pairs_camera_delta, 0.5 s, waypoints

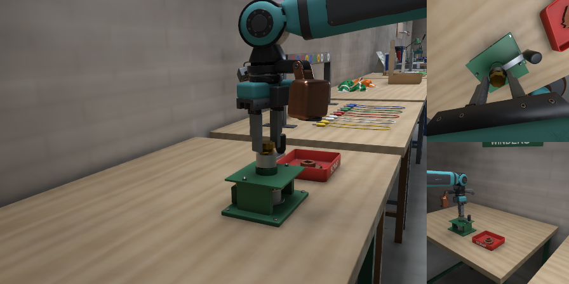R 104 3 721, 4 97 22, 79 -17 59, 40. Camera 302, -5 -97 -23

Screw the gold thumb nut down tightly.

position x=+0 y=+0 z=+0 rotation rx=+0.7 ry=+4.2 rz=+0.7 grip=-40
